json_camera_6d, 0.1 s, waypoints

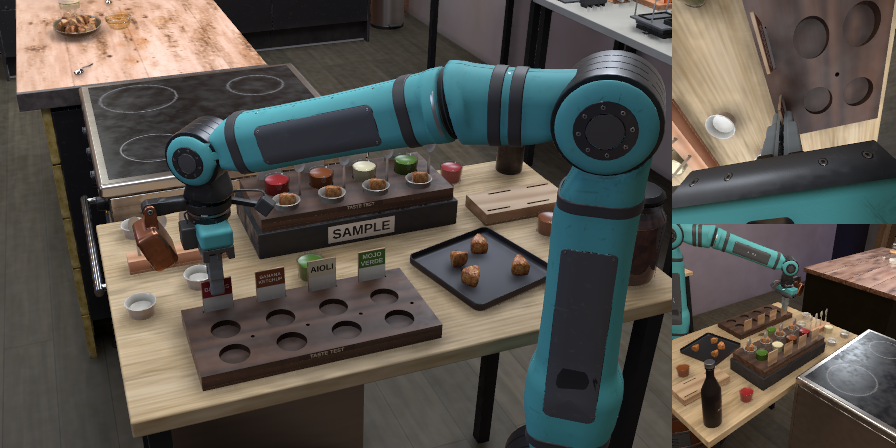R -185 94 1259, 2 88 47, 32 44 -84, 3. Camera 1587, 0 -87 -50
{"arm": {"position": [-0.185, 0.094, 1.259], "rotation": [0.946, -0.167, 0.279, 0.324, 0.440, -0.838], "gripper": 0.003}}

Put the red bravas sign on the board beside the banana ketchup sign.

{"arm": {"position": [-0.185, 0.095, 1.261], "rotation": [0.946, -0.165, 0.279, 0.324, 0.446, -0.834], "gripper": 0.026}}
